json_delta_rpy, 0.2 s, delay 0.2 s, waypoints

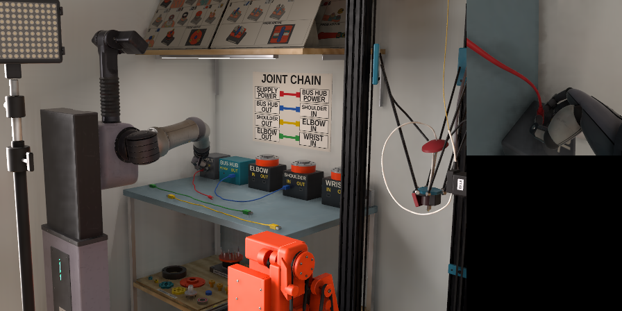R 641 208 899, 68 4 -73, -6 100 0, 2, tips 19 28 90, 16 48 91, 6 38 53, -8 36 47. Base. Camera -1001 -1725 1401, 67 72 -17, 73 -68 0

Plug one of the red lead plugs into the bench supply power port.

{"arm": {"position": {"x": 0.5, "y": -1.1, "z": -0.7}, "rotation": {"roll": 0.1, "pitch": -0.4, "yaw": -0.3}, "grip": 0.00, "thumb": {"thumb_x": -0.5, "thumb_y": 22.5, "thumb_z": -14.0}, "index": {"index_x": 4.7, "index_y": -20.0, "index_z": -15.6}, "middle": {"middle_x": 0.0, "middle_y": 0.0, "middle_z": 0.1}, "ring": {"ring_x": 0.0, "ring_y": 0.0, "ring_z": -0.1}}, "base": {"forward": 0.0, "left": 0.1, "turn_left": 0.0}}
